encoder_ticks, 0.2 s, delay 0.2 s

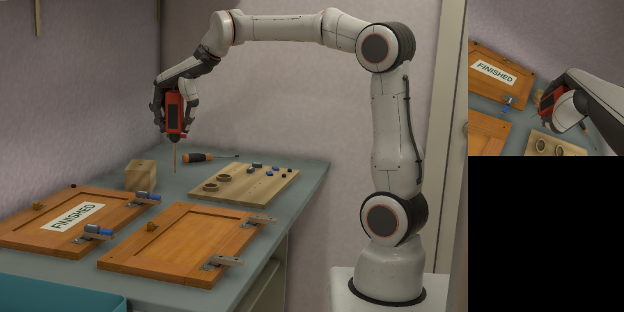R joints 31 2 92 -5 57 -30, 596 -266 1009, 2 2 -100, 94 -35 1, 35, tips 8 40 175, 31 93 178, 7 101 179, -18 90 173, -39 93 155. Torso joints 317. Camera 274 1383 1391, 10 -96 -26, -99 -11 3
2406,2076,3092,1988,2702,1710,35,8,40,175,31,93,178,7,101,179,-18,90,173,-39,93,155,317

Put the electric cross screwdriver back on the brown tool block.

2463,2248,2869,2039,2788,1545,20,14,74,164,29,74,172,6,85,175,-18,90,173,-39,93,155,317
